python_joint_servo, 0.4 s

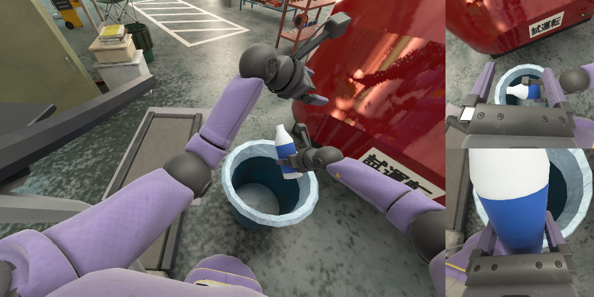R joints 59 39 -76 70 -117 35 5, 492 -162 731, 50 27 -82, 47 -88 0, 62. L joints 60 -14 -22 77 38 -70 139, 497 -136 1012, 47 -77 -43, -88 -37 -30, 68. Torso joints 305. Head 10 52. Camera 130 11 1220, 60 11 -79, 17 -98 0
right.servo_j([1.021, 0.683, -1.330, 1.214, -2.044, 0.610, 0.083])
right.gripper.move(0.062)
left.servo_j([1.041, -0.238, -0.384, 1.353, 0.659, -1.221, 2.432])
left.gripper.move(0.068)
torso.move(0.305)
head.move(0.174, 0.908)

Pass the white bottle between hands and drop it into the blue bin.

right.servo_j([0.999, 0.706, -1.267, 1.272, -2.104, 0.636, 0.109])
right.gripper.move(0.052)
left.servo_j([1.029, -0.276, -0.345, 1.404, 0.606, -1.267, 2.416])
torso.move(0.264)
